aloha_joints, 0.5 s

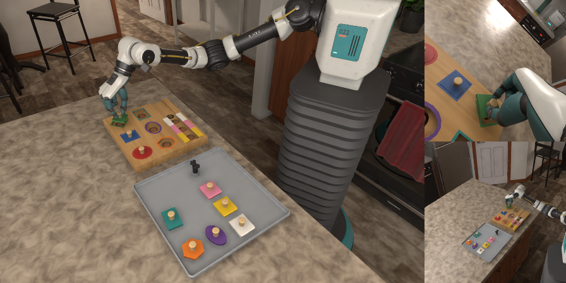R joints 35 52 71 47 -73 -1, 521 -618 77, 3 1 -100, 97 -25 2, 4, tips 15 32 124, 16 56 126, 6 45 63, -10 42 56, -22 42 51. Torso joints 376. Base. Camera 1086 105 662, -66 -40 -64, -51 86 -1
[0.612, 0.912, 1.234, 0.814, -1.266, -0.023, 0.04, 0.015, 0.032, 0.124, 0.016, 0.056, 0.126, 0.006, 0.045, 0.063, -0.010, 0.042, 0.056, -0.022, 0.042, 0.051, 0.376, 0.000, 0.000, 0.000]

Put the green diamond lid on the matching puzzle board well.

[0.615, 0.928, 1.152, 0.862, -1.214, -0.098, 0.01, 0.017, 0.042, 0.121, 0.018, 0.044, 0.122, 0.006, 0.045, 0.063, -0.010, 0.042, 0.057, -0.021, 0.041, 0.052, 0.376, 0.000, 0.000, 0.000]
